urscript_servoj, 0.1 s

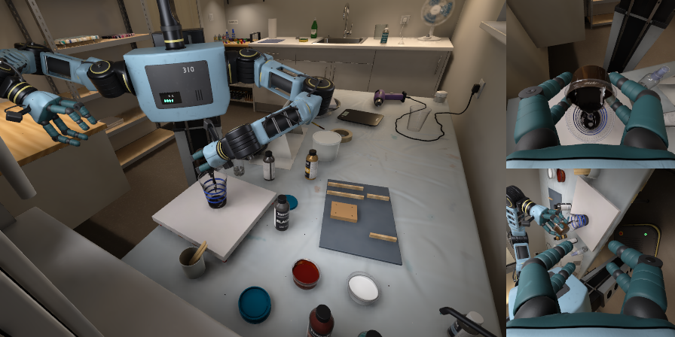R joints 64 120 -53 135 -31 70 -68, 297 -258 335, 12 69 -71, -12 -70 -70, 48, tips 18 -32 131, 19 32 131, -19 32 131, -19 -32 131. L joints 74 44 -84 102 134 -85 0, 321 56 214, -66 -50 -56, -60 80 0, 47, tips 19 32 131, 19 -32 131, -19 -32 130, -19 31 131. Torso joints 677. Base. Camera 961 136 602, -82 8 -57, 14 99 -6
servoj([1.1140, 2.0906, -0.9327, 2.3537, -0.5375, 1.2285, -1.1948]) # right
rq_move(146) # right
set_thumb([0.018, -0.032, 0.131]) # right
set_index([0.019, 0.032, 0.131]) # right
set_middle([-0.019, 0.032, 0.131]) # right
set_ring([-0.019, -0.032, 0.131]) # right
servoj([1.2879, 0.7740, -1.4643, 1.7792, 2.3364, -1.4776, 0.0012]) # left
rq_move(147) # left
set_thumb([0.019, 0.032, 0.131]) # left
set_index([0.019, -0.032, 0.131]) # left
set_middle([-0.019, -0.032, 0.130]) # left
set_ring([-0.019, 0.031, 0.131]) # left
set_torso([0.677])
set_base([0.000, 0.000, 0.0000])

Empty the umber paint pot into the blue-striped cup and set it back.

set_ring([-0.019, -0.033, 0.131]) # right
servoj([1.1937, 0.7448, -1.4401, 1.6321, 2.4672, -1.5604, -0.1204]) # left
rq_move(181) # left
set_thumb([0.019, 0.025, 0.130]) # left
set_index([0.019, -0.021, 0.129]) # left
set_middle([-0.019, -0.021, 0.129]) # left
set_ring([-0.019, 0.021, 0.129]) # left
